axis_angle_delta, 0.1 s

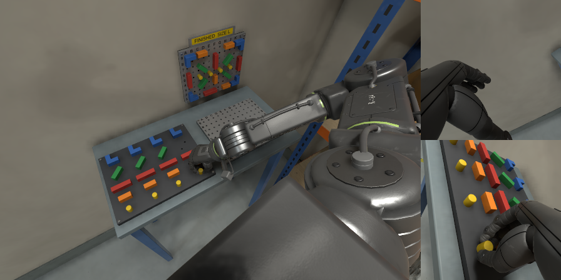R 368 -213 916, 0 0 -100, 80 60 0, 7, tips 13 28 104, 21 47 105, 5 48 105, -8 33 52, -17 33 47. L 460 220 1209, 0 0 -100, -100 0 0, 81, tips 13 10 103, 18 -89 104, 3 -90 105, -11 -90 102, -24 -88 86. Base. Head -38 53. Camera 111 -47 1480, 47 -38 -80, -62 -78 0

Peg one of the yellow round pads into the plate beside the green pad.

right position: 0.1 -0.6 1.8; rotation: -0.24 0.70 -0.68 0.1; gripper: 0.0; thumb: 0.2 1.6 -0.6; index: -0.2 -1.0 -0.4; middle: -0.1 -0.7 -0.4; ring: 0.0 0.0 -0.2; little: 0.0 0.0 -0.1
left position: 0.0 0.0 0.0; rotation: 0.01 -0.99 0.12 0.1
base: 0.0 0.0 0.0
